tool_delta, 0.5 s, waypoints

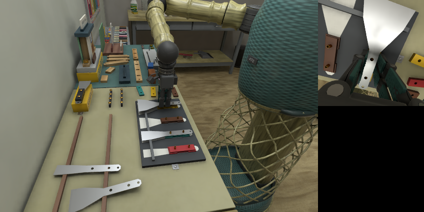R 43 476 695, 0 100 0, -16 0 99, 24. Base. Camera 523, 2 59 81, 100 -4 0

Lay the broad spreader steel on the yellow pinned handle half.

R499500501500500499491 B500500500
